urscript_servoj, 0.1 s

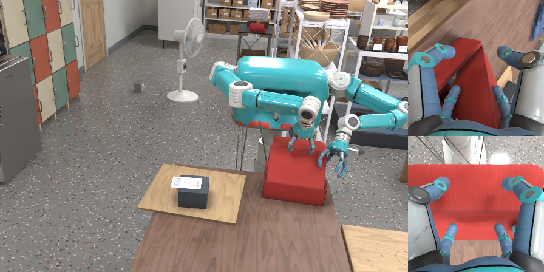R joints 98 8 -69 54 116 -102 31, 400 74 213, -45 4 -89, 71 63 -32, 92, tips 0 -53 123, 52 0 123, 0 52 123, -53 0 123. L joints 50 68 -56 133 -140 60 94, 459 194 132, 62 -34 -71, 79 29 54, 77, tips 0 45 123, 45 0 123, 0 -45 123, -46 0 123. Torso joints 412. Base. Camera 1861 -228 940, -89 -6 -45, -8 100 4
servoj([1.7023, 0.1328, -1.2019, 0.9432, 2.0173, -1.7779, 0.5387]) # right
rq_move(69) # right
set_thumb([0.000, -0.053, 0.123]) # right
set_index([0.052, 0.000, 0.123]) # right
set_middle([0.000, 0.052, 0.123]) # right
set_ring([-0.053, 0.000, 0.123]) # right
servoj([0.8686, 1.1820, -0.9852, 2.3254, -2.4412, 1.0387, 1.6405]) # left
rq_move(100) # left
set_thumb([0.000, 0.045, 0.123]) # left
set_index([0.045, 0.000, 0.123]) # left
set_middle([0.000, -0.045, 0.123]) # left
set_ring([-0.046, 0.000, 0.123]) # left
set_torso([0.412])
set_base([0.000, 0.000, 0.0000])

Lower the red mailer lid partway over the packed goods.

servoj([1.7381, 0.2104, -1.2739, 1.1923, 1.9440, -1.6263, 0.6800]) # right
rq_move(68) # right
set_middle([0.000, 0.053, 0.123]) # right
set_ring([-0.052, 0.000, 0.123]) # right
servoj([0.8818, 1.1872, -1.0048, 2.3230, -2.4463, 1.0310, 1.6506]) # left
rq_move(99) # left
set_middle([0.000, -0.045, 0.124]) # left
set_ring([-0.042, 0.000, 0.124]) # left
set_base([0.000, 0.000, 0.0001])
